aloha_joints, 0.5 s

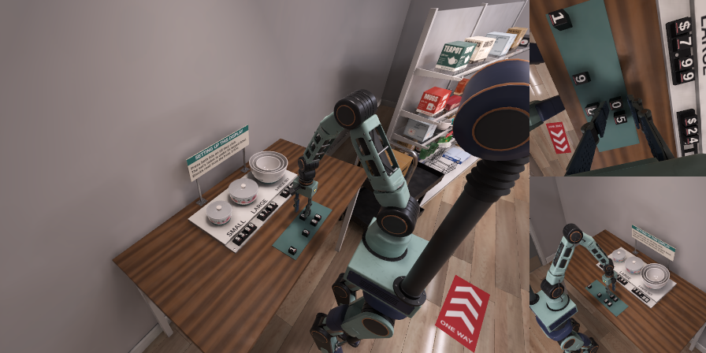R joints -1 31 -17 126 20 25 -122, 401 -94 72, 0 -1 -100, 100 0 0, 41. Torso joints 406. Base. Camera 50 694 944, 46 -63 -62, -81 -59 1
[-0.019, 0.537, -0.299, 2.203, 0.343, 0.441, -2.126, 0.30, 0.406, 0.000, 0.000, 0.000]

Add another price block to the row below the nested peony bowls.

[-0.169, 0.433, -0.285, 2.440, 0.391, 0.308, -2.040, 0.30, 0.406, 0.000, 0.000, 0.000]
